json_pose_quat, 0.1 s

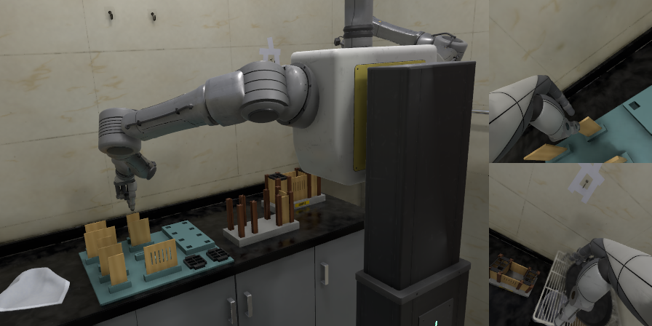R 634 -480 533, 0 0 -100, 99 -14 0, 104, tips 9 -10 133, 25 112 135, 7 113 135, -11 113 131. L 803 368 151, 0 -1 -100, -100 1 0, 6, tips 16 -35 134, 17 -66 135, 6 -47 80, -11 -43 71. Base. Camera -608 692 647, 84 -48 -25, -51 -86 -5
{"right": {"position": [0.634, -0.480, 0.533], "rotation": [0.001, 0.755, 0.656, 0.001], "gripper": 0.104, "thumb": [0.009, -0.010, 0.133], "index": [0.025, 0.112, 0.135], "middle": [0.007, 0.113, 0.135], "ring": [-0.011, 0.113, 0.131]}, "left": {"position": [0.803, 0.368, 0.151], "rotation": [0.002, 0.704, -0.710, 0.003], "gripper": 0.006, "thumb": [0.016, -0.035, 0.134], "index": [0.017, -0.066, 0.135], "middle": [0.006, -0.047, 0.080], "ring": [-0.011, -0.043, 0.071]}, "base": [0.000, 0.000, 0.000]}

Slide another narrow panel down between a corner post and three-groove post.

{"left": {"position": [0.803, 0.367, 0.149], "gripper": 0.005, "index": [0.017, -0.067, 0.135], "middle": [0.007, -0.047, 0.080]}}
